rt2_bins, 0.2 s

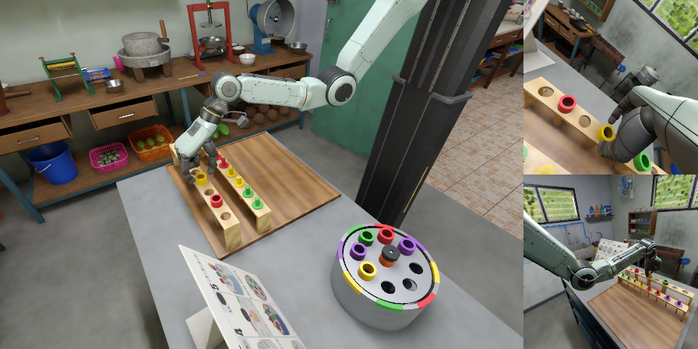R 752 -24 139, -1 0 -100, 98 18 -1, 24, tips 20 25 149, 20 85 151, 7 52 89, -14 48 80. Camera 840 594 648, -32 -69 -65, -90 43 0

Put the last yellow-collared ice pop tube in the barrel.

0 128 128 123 128 128 128 216 127 130 128 128 124 128 128 128 128 128 128 128
